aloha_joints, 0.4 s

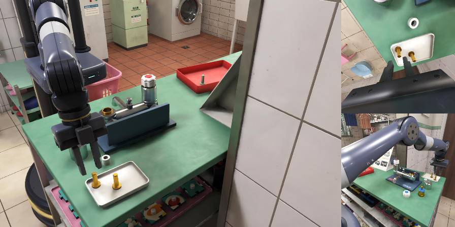R joints 16 73 24 4 69 -14, 760 -186 74, 25 -1 -97, 5 100 1, 28. Torso joints 525. Base. Camera 1280 -358 552, -66 53 -54, 63 78 1
[0.280, 1.279, 0.418, 0.066, 1.202, -0.241, 0.26, 0.525, 0.000, 0.000, 0.000]

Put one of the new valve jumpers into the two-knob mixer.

[0.276, 1.277, 0.432, 0.066, 1.190, -0.238, 0.26, 0.525, 0.000, 0.000, 0.000]
